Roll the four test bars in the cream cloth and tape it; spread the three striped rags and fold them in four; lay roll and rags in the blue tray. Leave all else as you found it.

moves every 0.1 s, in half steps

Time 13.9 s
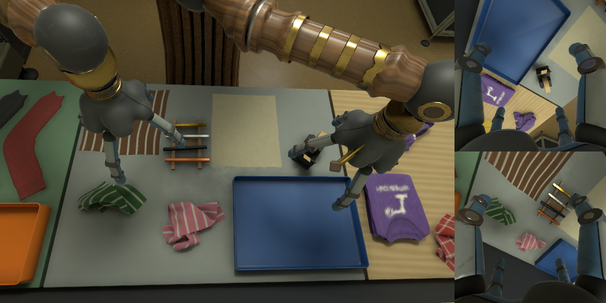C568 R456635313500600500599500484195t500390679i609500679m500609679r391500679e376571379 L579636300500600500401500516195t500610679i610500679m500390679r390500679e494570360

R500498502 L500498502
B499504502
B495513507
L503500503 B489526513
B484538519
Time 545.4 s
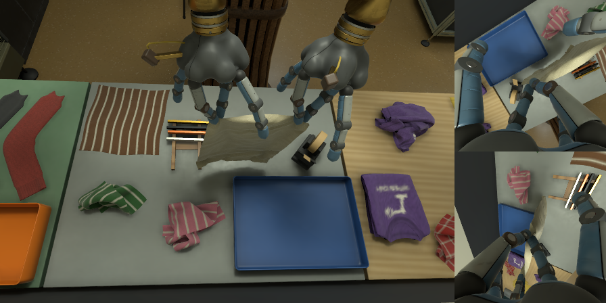C568 R504619320509594466557523579000t500489682i615500677m499506681r385500677e397547368 L555619320487593466406478475000t500511682i616500677m498496681r385500677e655507366

hold
hold
R499498502 L499498502
hold
hold
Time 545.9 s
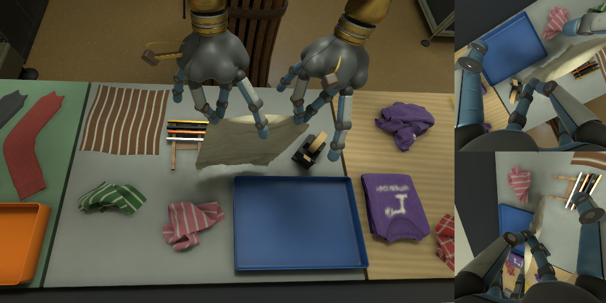C568 R504618319509593466557523579000t500489682i615500677m499506681r385500677e397547368 L555619320487593466406477475000t500511682i616500677m498496681r385500677e655507365

hold
hold
hold
hold
hold
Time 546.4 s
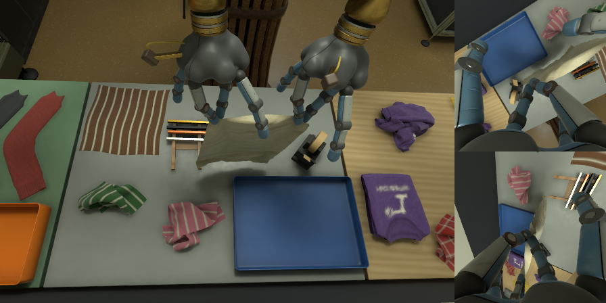C568 R504618319509593466557523579000t500489682i615500677m499506681r385500677e397547369 L555619320487593466406477475000t500511682i616500677m498496681r385500677e655507365

hold
hold
hold
hold
hold
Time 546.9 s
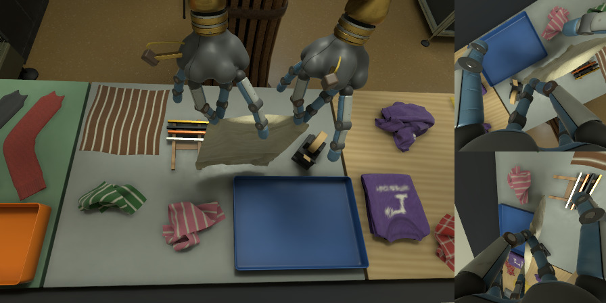C568 R504618319509593466557523579000t500489682i615500677m499506681r385500677e397547368 L555619320487593466406477475000t500511682i616500677m498496681r385500677e655507365

hold
hold
hold
hold
hold
hold
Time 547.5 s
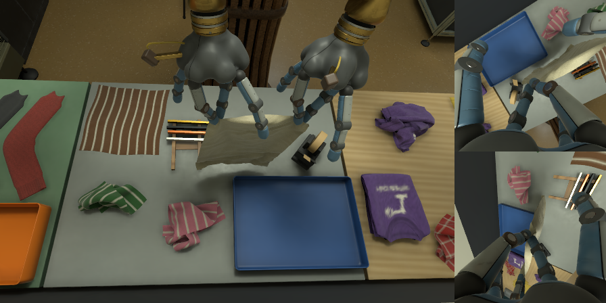C568 R504618319509593466557523579000t500489682i615500677m499506681r385500677e397547369 L555619320487593466406477475000t500511682i616500677m498496681r385500677e655507365

hold
hold
hold
hold
hold
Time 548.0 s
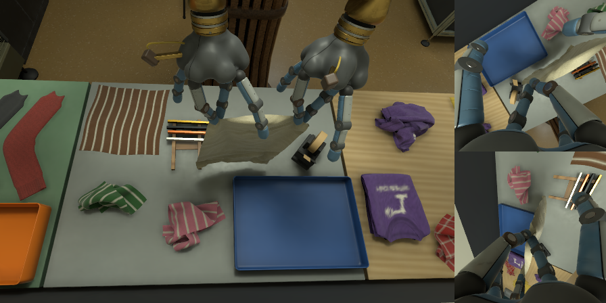C568 R504618319509593466557523579000t500489682i615500677m499506681r385500677e397547369 L555619320487593466406477475000t500511682i616500677m498496681r385500677e655507365

hold
R501504503 L501496503
R504508502 L504492502
R506512502 L504488502
R506514502 L504488502
R506518502 L504492502
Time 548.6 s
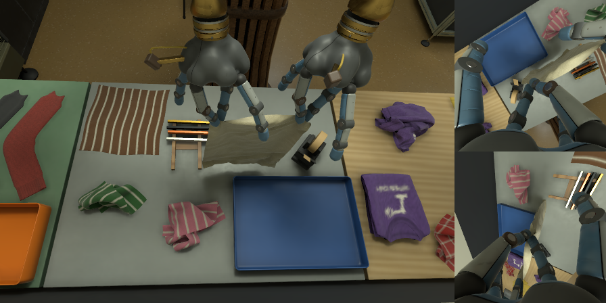C568 R505621319509594466557523579000t500489682i615500677m499506681r385500677e397549368 L555617320487593466406477475000t500511682i616500677m498496681r385500677e655505366

R504522502 L503496503
R501528507 L502508510
R501534513502500501500 L502524516502500501500
R500536520 L501538524
R501538524503500499500 L500544530503500499500
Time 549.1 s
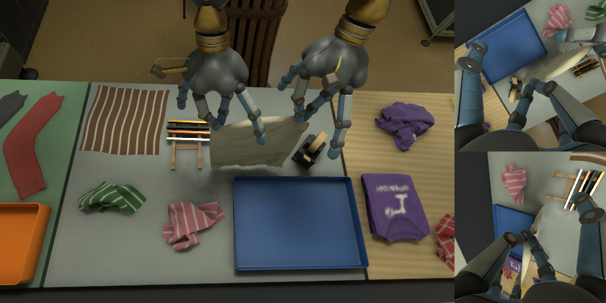C568 R505629321509594467557523579000t500489682i615500677m499506681r385500677e398554368 L556621322486593467406477475000t500511682i616500677m498496681r385500677e656509366

R500536526503500499500 L499542534503500499500
R499532528 L498540536
R499530530502500501500 L500538537502500501500
R499530534504500500500 L499538539504500500500
R499530534504500500500 L499538539504500500500
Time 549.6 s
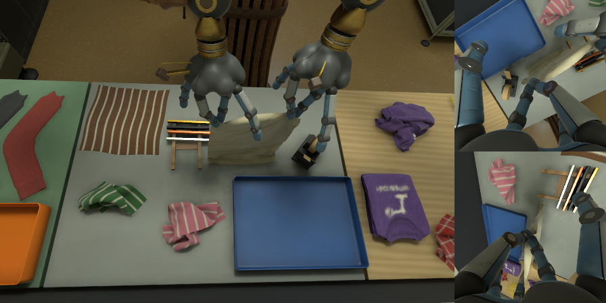C568 R505639329510595469557520580000t500489682i615500677m499506681r385500677e397560371 L555633332487594469406478474000t500511682i616500677m498496681r385500677e656518363

R498530536e500514504 L499538539
R500534537504500502500 L500540541504498500500
R501536539506498500500 L501544546508498501500
R499540543508498501500 L500546548508498501500
R499542545508498501500 L501548550509498499500
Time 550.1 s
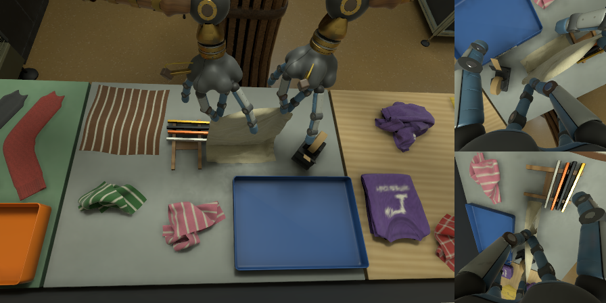C568 R505649339509596474556517581000t500489682i615500677m499506681r385500677e397566373 L555645343486596474406479472000t500511682i616500677m498496681r385500677e656529362

R500544548508498501500 L499550549507498499500
R500544548506498500500 L499550549506498500500
R501544546506498500500 L498548551506498500500
R501542544506498500500 L501546550506498500500
R498536540 L501542544
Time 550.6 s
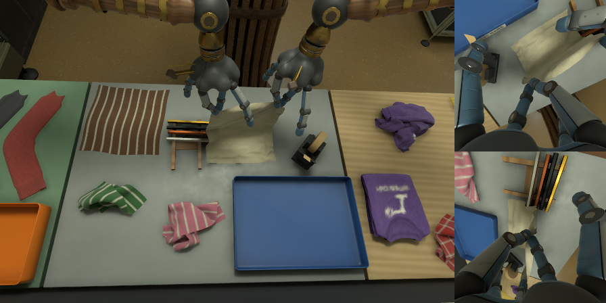C568 R505662351509598480554512583000t500489682i615500677m499506681r385500677e397573375 L555659356487597480407481469000t500511682i616500677m498496681r385500677e656542361

R498532536504500500500 L500536537504500500500
R500526530 L500528532
R500518522 L501520524502500501500
R501508513 L500510515
R501502507502498501500
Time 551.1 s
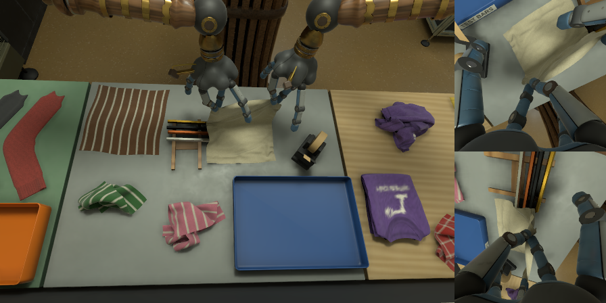C568 R505668358509598482554510583000t500489682i615500677m499506681r385500677e397578378 L555666363487598482407481468000t500511682i616500677m498496681r385500677e656550362

hold
R499500502500500500500 L500500500
hold
hold
hold
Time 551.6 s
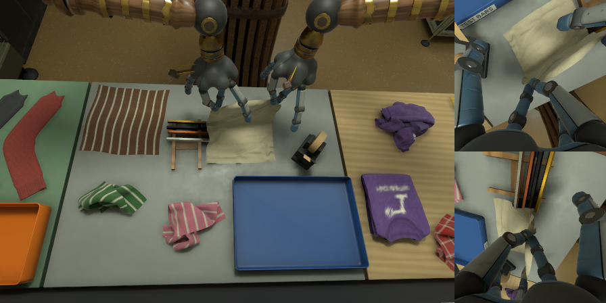C568 R505668358509598483554510584000t500489682i615500677m499506681r385500677e397578378 L555666363487598482407481468000t500511682i616500677m498496681r385500677e655550362

hold
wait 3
R502510512 L501510513503498499500
R503520525502498501500 L502524527
R503530534504498502500 L503534536504498500500
R504536538506498502500 L504540543505498498500
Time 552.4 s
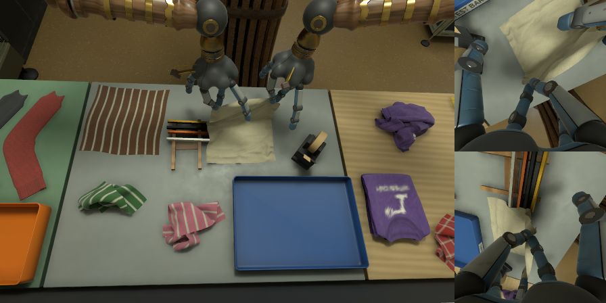C568 R505672362509598484553509584000t500489682i615500677m499506681r385500677e398580378 L555671368487598485407483467000t500511682i616500677m498496681r385500677e655554362

R504540543507498503500 L504544547505498498500e495546507
R502542546507498503500 L502546548507498499500e498550510
R502540546507498503500 L503546549509498499500
R503538545507496503500 L503544549510498498500
R505536541507496503500 L501538544508498497500
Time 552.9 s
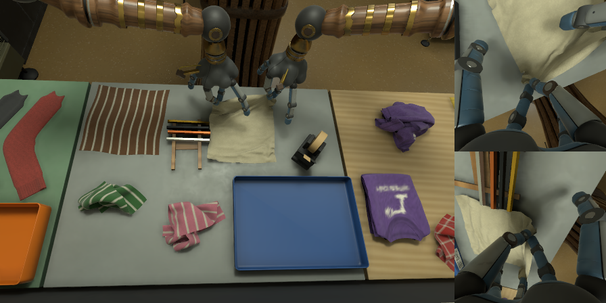C568 R506684374506599491551504586000t500489682i615500677m499506681r385500677e401587379 L556684381489599491408487464000t500511682i616500677m498496681r385500677e654567364

R504530538507496503500 L500534541507498499500
R503526536506498502500 L501526535505496498500
R502522531503498503500 L503522534505496498500
R500520530505498504500 L501520533504498500500e498524510
R501518529505498504500 L500520532504498500500e501528513
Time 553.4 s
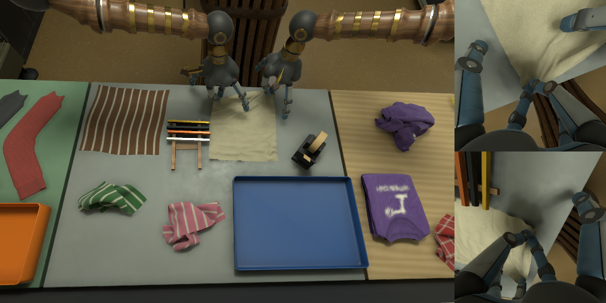C568 R507691383504600496549502587000t500489682i615500677m499506681r385500677e405592380 L557691390491599496408490461000t500511682i616500677m498496681r385500677e652575366

R501516529505498504500 L501518529505498498500
R501514524505496504500 L500516526505498498500
R501510518 L500510520503498499500
R501508513501498503500 L500506515
L500502511
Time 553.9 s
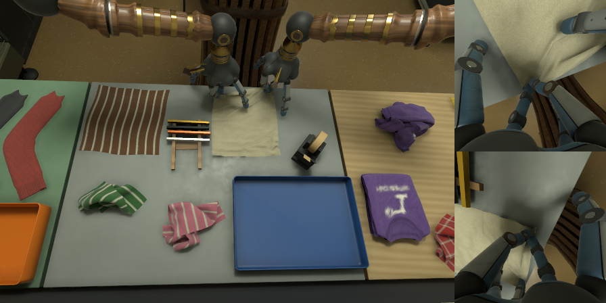C568 R507695389501600499546500589000t500489682i615500677m499506681r385500677e408595379 L557695396492600499409492459000t500511682i616500677m498496681r385500677e651580368

R500500504
hold
hold
R499502502500498500500t500531479m501462471 L500502500500504496500t500469479m502539472r499500500
R499506502500496500500t500520486i508500496m501474481r492500497 L498506499500510489500t500479485i508500496m502524485r492500496
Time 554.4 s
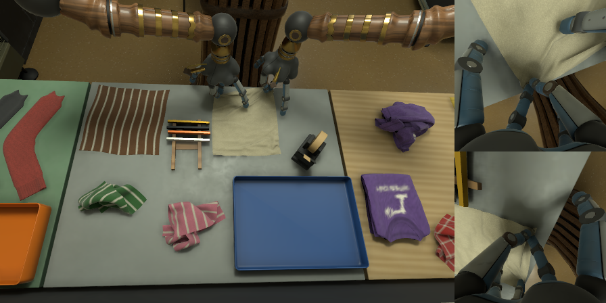C568 R507695389500600499545500589000t500489682i616500677m499506681r384500677e408595379 L557696397494600499408494461000t500511682i616500677m498496681r384500677e650580367

R499508502500496500500t500500494i517500491m501502496r484500491 L499506497501514487500t500500495i517500491m502501495r480500489
R497508501500496500500t500486497i525500484m501514496r478500487 L499504497500514489500t500507495i521500487m502480500r478500486
Rt500485499i517500489m502522499 L498502499t500514498i516500489m503475500r481500487
Rt500484501i513500491m501522501r487500491 L499500502499502497500t500515500i514500489m503470501r486500489
Rt500494501i507500494m501511502r491500492 Lt500508501i510500492m501488499
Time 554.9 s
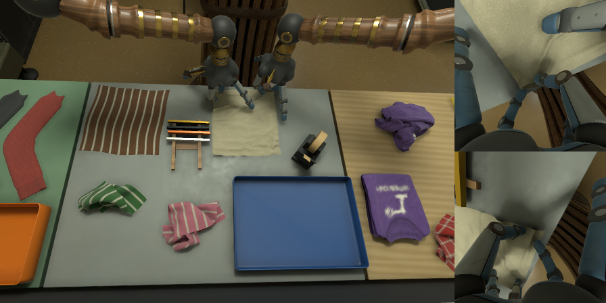C568 R506697389500600500543500590034t500473679i643500660m500526678r359500662e408594378 L557697396501600500405500468035t500527679i642500661m500472680r357500660e642579362

Rt500499500i505500496m500503501 Lt500501500m500498499
R501500503r496500497 Lm499504499
Ri504500496m500499500 Lt500495498i499500500m499507497r501500501
Ri502500498 Lt500490495i494500505m500514493r507500506
Lt500488495i492500506m500516492
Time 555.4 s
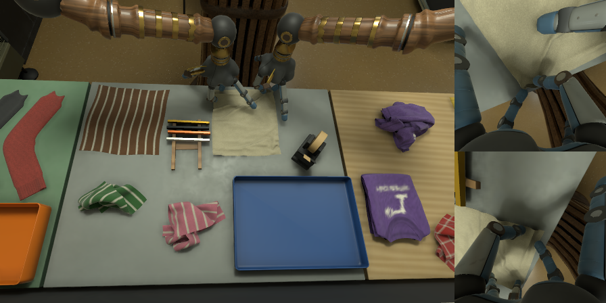C568 R507697389500600500543500590034t500473679i644500660m500527679r354500658e408595378 L557697396501600500405500468018t500519675i642500661m500482675r358500661e642579362

Ri503500497 Lt500504502i503500498m500496503r498500498
hold
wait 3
Lm500499500
hold
hold
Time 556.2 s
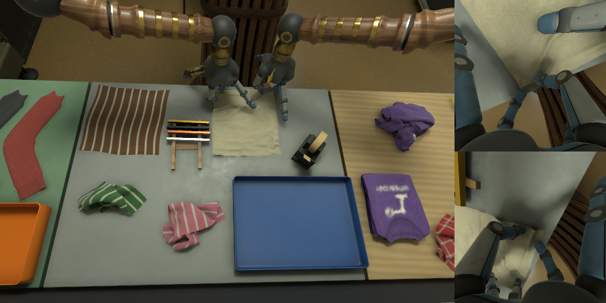C568 R507697389500600500543500590034t500473679i644500660m500527679r354500658e408595378 L557697396500600500405500468031t500526679i646500657m500475679r354500657e642579362

R499482502500502500500t500495500m500505500 L502484501
R499464502500504500500t500489500m500511500e488490502 L504468502
R497456501500504500500t500484500m500516500e487486501 L504460502
R496458498500506500500t500483500m500518500e487486501 L504460500
R492464492500516500500t500483500m500519500 L507464499500492500500
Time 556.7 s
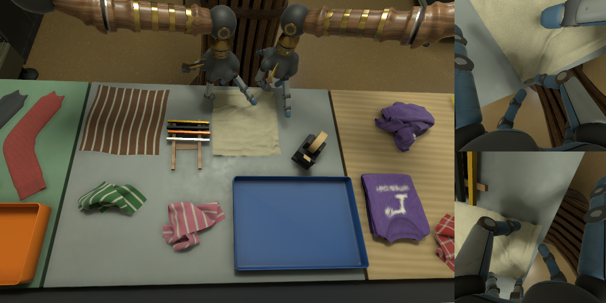C568 R506688389501600499547500588065t500457679i644500660m500542679r354500658e406592379 L557689396500600500405500468031t500526679i646500657m500474679r354500657e644574361

R489474491500528500500t500483500m500519500 L512470496500484500500e530488512
R485480485500530500500t500483500m500519500 L518476494500482500500e534490516
R481482479500526500500t500483500m500518500 L523478492500482500500e534484516
R477482473500524500500t500483500m500518500 L526478489500484500500e534480516
R473484471500522500500t500483500m500518500 L529480488500486500500e536476517
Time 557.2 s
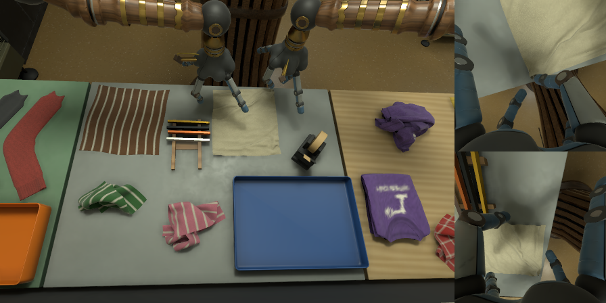C568 R502683384501600500565500576116t500432679i644500660m500567679r354500658e399592385 L562682394500600500411500455031t500526679i646500657m500474679r354500657e653570365

R472486469500520500500t500482500m500518500 L531482487500486500500e537476520
R473488467500520500500t500484500m500516500 L529484488500488500500
R474492470499522502500 L528488490501488498500
R474496470499524502500 L525490491501486498500
R475500470500526500500 L523490492500484500500
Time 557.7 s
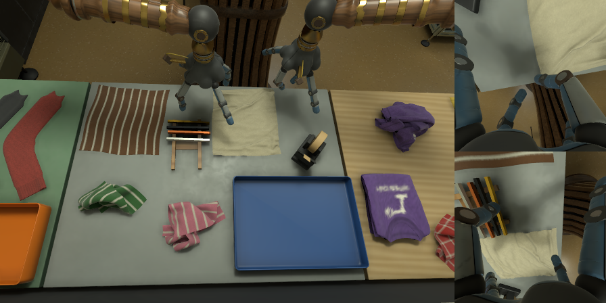C568 R494680375500600500580500560163t500408679i644500660m500591679r354500658e393590391 L570678390501600500417501444031t500526679i646500657m500474679r354500657e662565370

R475500470500528500500 L525492493500484500500
R474500468500530500500 L525492493498484499500
R473504465500532500500 L523492492498484499500
R475506466500532500500 L522494494500484500500
R477504467497530501500 L521496496500484500500
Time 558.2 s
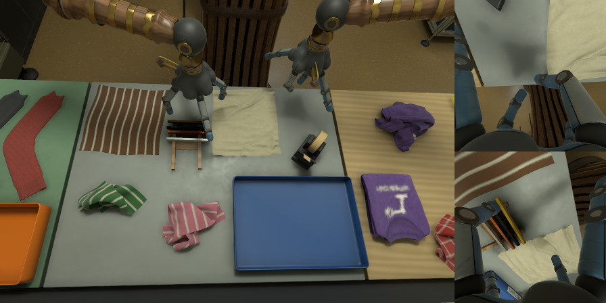C568 R487681365501600500595499533164t500408679i644500660m500591679r354500658e389592398 L576676387500600500428500431031t500526679i646500657m500474679r354500657e669562376

R478504469497528501500 L519496495500486500500
R479504472500524500500 L517494496500488500500e519498521
R485504479500520500500 L514496497500490500500
R489504485500514500500 L509498499500492500500
R494502493500508500500
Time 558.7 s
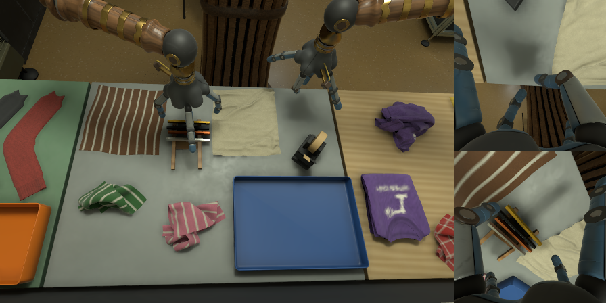C568 R482682358501600500599499513164t500408679i644500660m500591679r354500658e388594401 L580675386500600500435500424031t500526679i646500657m500474679r354500657e674561381

hold
hold
R496510498497504501500
R496520494497510501500
R496526494500514500500
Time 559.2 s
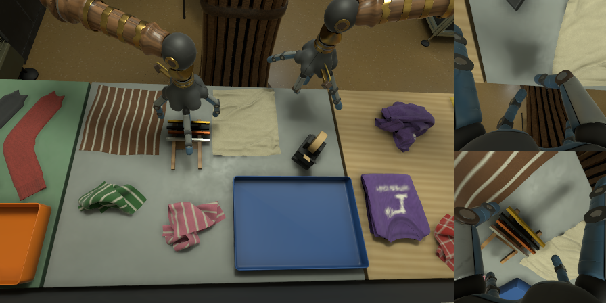C568 R481684357500600500600500508164t500408679i644500660m500591679r354500658e389596402 L581675386500600500436500423031t500526679i646500657m500474679r354500657e674561381

R498528495500514500500
R499526497500510500500
R498522499
R500520500
R499518502
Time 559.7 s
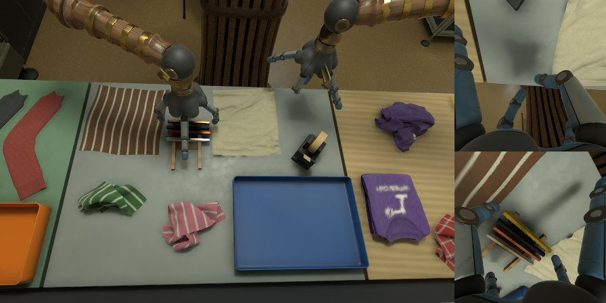C568 R481692356500600500600500500164t500408679i644500660m500591679r354500658e391600404 L581675386500600500436500423031t500526679i646500657m500474679r354500657e674561381

R499514502
R500510500498502499500
hold
hold
hold
Rt500507500i502500498m500496500
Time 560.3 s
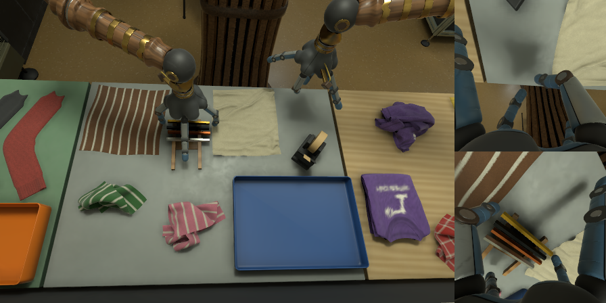C568 R481694355501600499600499499164t500408679i644500660m500591679r354500658e391601405 L581675386500600500436500423031t500526679i646500657m500474679r354500657e674561381

Rt500512500m500490500
Rt500512500m500489500
Rt500497500m500499500
Rt500499500i502500498m500496500r501500501
Rt500505501i498500502m500488501r505500504
Rt500511500i494500505m500483500r509500508
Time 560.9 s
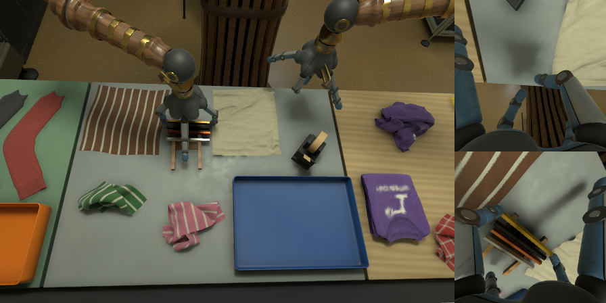C568 R481694355501600499600499499149t500415679i642500661m500584679r355500658e391601405 L581675386500600500436500423031t500526679i646500657m500474679r354500657e674561381

Ri492500506
Rt500515499i492500506m500480499r508500506
Ri493500505r508500506
Ri493500505m500480499r508500506
Rr507500504
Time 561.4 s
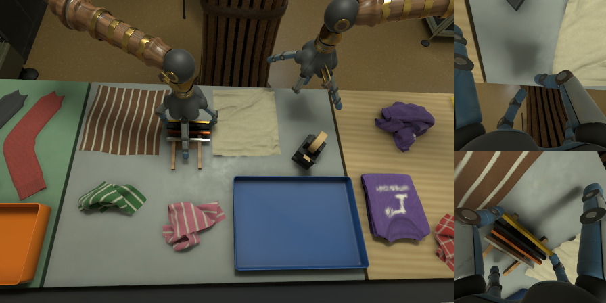C568 R481694355501600499600499499144t500417679i631500670m500581679r368500669e391601405 L581675386500600500436500423031t500526679i646500657m500474679r354500657e674561381

Ri497500502r502500501
Ri500500499
hold
Ri499500501r495500497
Ri493500504
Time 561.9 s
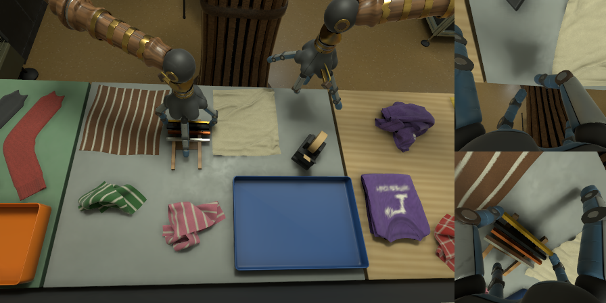C568 R481694355501600499600499499144t500417679i628500671m500581679r376500674e391601405 L581675386500600500436500423031t500526679i646500657m500474679r354500657e674561381

R501492503i494500503
R502480505i501500499
R506472507
R508472508500498500500
R515478511
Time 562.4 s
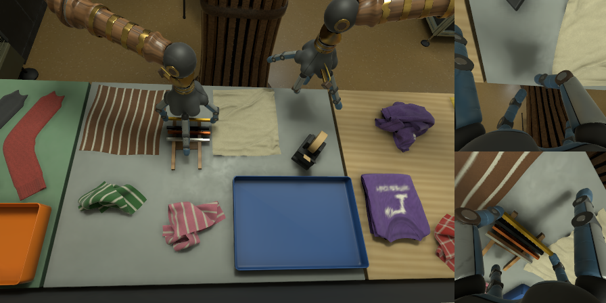C568 R481690356501600499600499499144t500417679i623500675m500581679r371500671e390599404 L581675386500600500436500423031t500526679i646500657m500474679r354500657e674561381

R523486512
R537494515
R550496521500498500500
R561496525
R570496529500498500500
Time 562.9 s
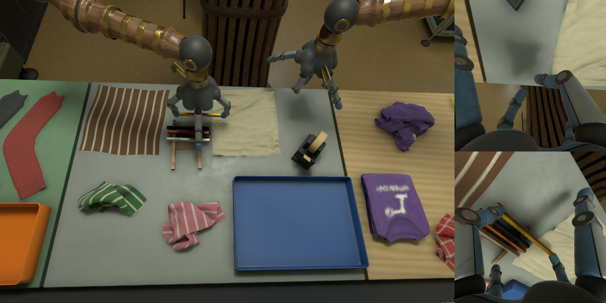C568 R493688361501600500600499500144t500417679i624500674m500581679r371500671e397603400 L581675386500600500436500423031t500526679i646500657m500474679r354500657e674561381

R576496531
R580496531
R577496530
R573498528500498500500
R567498528
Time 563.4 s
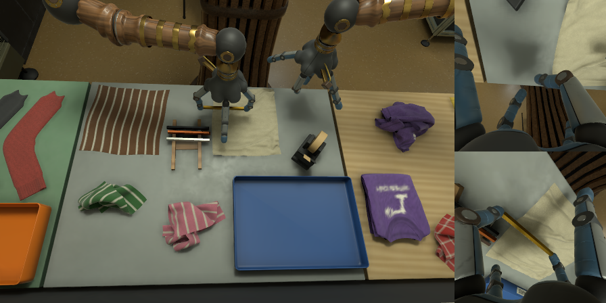C568 R513688368500600500600500502144t500417679i624500674m500581679r371500671e412612392 L581675386500600500436500423031t500526679i646500657m500474679r354500657e674561381

R555498523
R545500521 L499498502
R538504518
R534508516499498497500
R529514514
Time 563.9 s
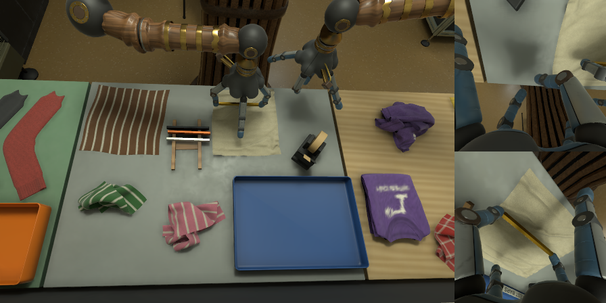C568 R526689373500600500600500502144t500417679i624500674m500581679r371500671e423618389 L581675386500600500436500423031t500526679i646500657m500474679r354500657e674561381

R527516513
R525518513
R520518510
R513514510500498500500
R506508507
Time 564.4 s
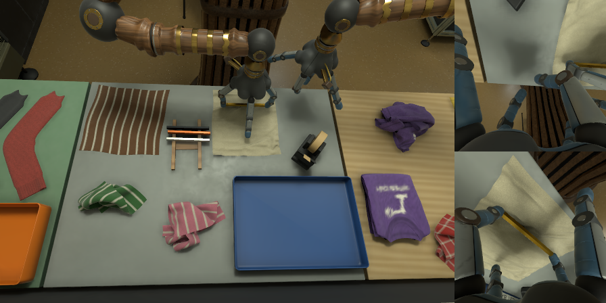C568 R532693376501600500600499503144t500417679i624500674m500581679r371500671e429621389 L581675386500600500436500423031t500526679i646500657m500474679r354500657e675561381

R501502503
hold
hold
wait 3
R497498503
hold
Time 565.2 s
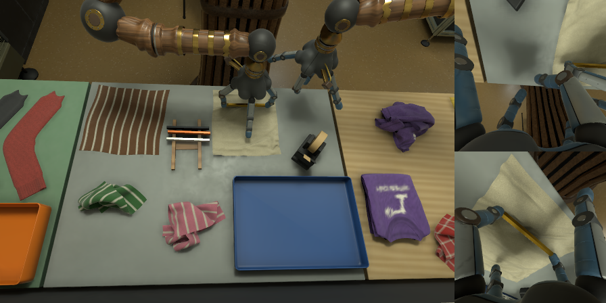C568 R533694376501600500600499503144t500417679i624500674m500581679r371500671e429621390 L581675386500600500436500423031t500526679i646500657m500474679r354500657e675561381

hold
hold
R499504502
R499508502
R499510502
R499510502
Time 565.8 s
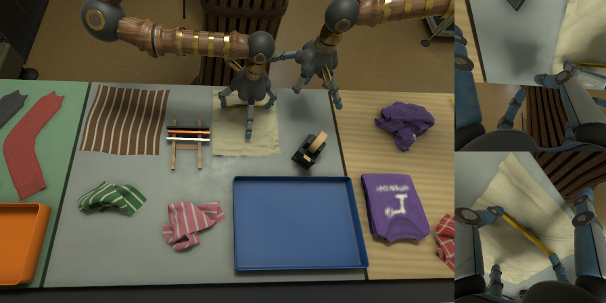C568 R533696376500600500600500503144t500417679i624500674m500581679r371500671e429621390 L581675386500600500436500423031t500526679i646500657m500474679r354500657e675561381

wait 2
R497498501
hold
Rt500515500m500479499
Rt500509500m500486500r496500497
Rt500499500i513500491m500499500r490500493
Rt500492500i521500484m500509500
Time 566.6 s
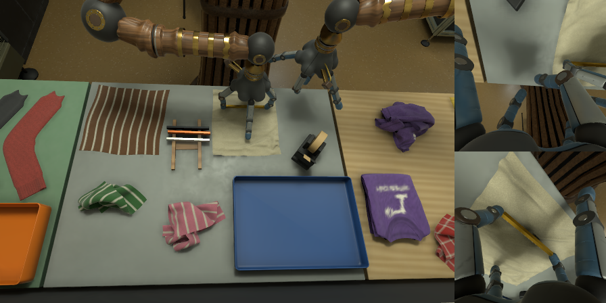C568 R533697376501600500600499503145t500416679i626500673m500582679r369500670e429622390 L581675386500600500436500423031t500526679i646500657m500474679r354500657e675561381

Rt500491500i518500486m500510500r484500487
Ri513500490m500510499r488500490
Rt500498499m500504499
Ri507500494
Rt500501500m500499500
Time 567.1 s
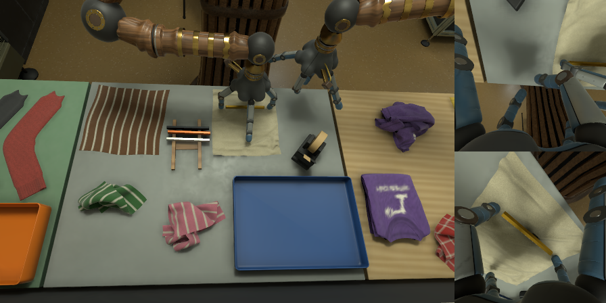C568 R533697376501600500600499503163t500409678i643500660m500592679r354500657e429622390 L581675386500600500436500423031t500526679i646500657m500474679r354500657e675561381

Ri504500496
hold
Ri503500497
Ri504500496
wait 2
R497488501
R497476501
R496470500
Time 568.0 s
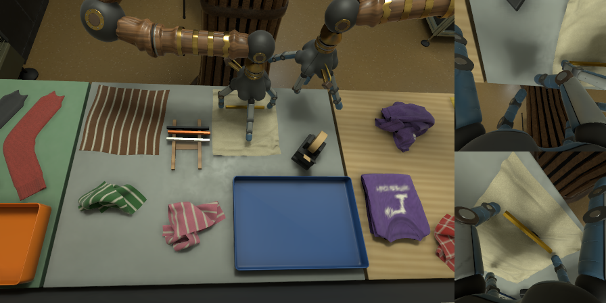C568 R533694376501600500600499503163t500409679i643500660m500591679r354500657e429621390 L581675386500600500436500423031t500526679i646500657m500474679r354500657e675561381

R494470498
R485476494
R472482489500502500500
R454488481
R436490471
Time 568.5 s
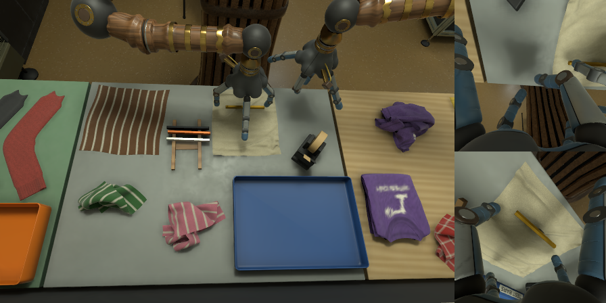C568 R527689373501600500600499503163t500409679i643500660m500591679r354500657e423618389 L581675386500600500436500423031t500526679i646500657m500474679r354500657e675561381

R423490466e437472517
R412490461
R407492459
R405492458500502500500
R408494460
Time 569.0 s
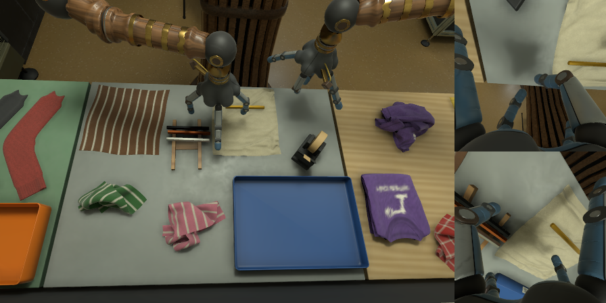C568 R503687362501600499600499502163t500409679i643500660m500591679r354500657e404608395 L581675386500600500436500423031t500526679i646500657m500474679r354500657e675561381

R417494461
R428496466
R439498470499502502500
R450502475
R461508479
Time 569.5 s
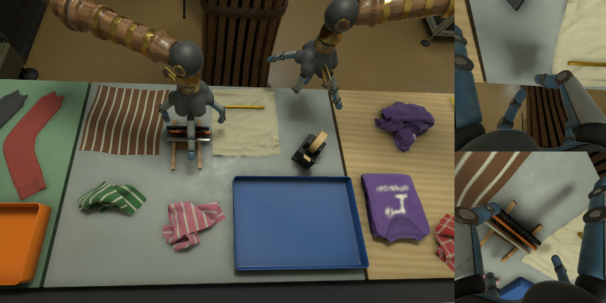C568 R485686353501600499600499501163t500409679i643500660m500591679r354500657e393600401 L581675386500600500436500423031t500526679i646500657m500474679r354500657e675561381

R470514483
R479516489
R490516494500500500500
R496516498
R501516503
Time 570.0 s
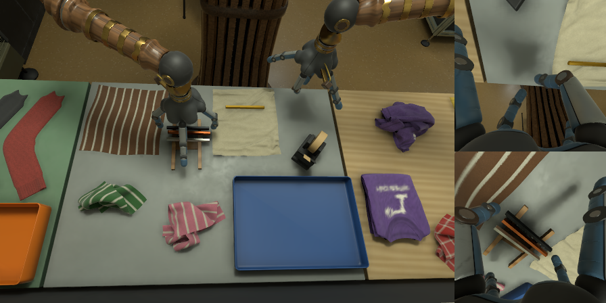C568 R480691350501600500600499501163t500409679i643500660m500591679r354500657e392599402 L581675386500600500436500423031t500526679i646500657m500474679r354500657e675561381

R501514503
R501512503
R499510502
hold
hold
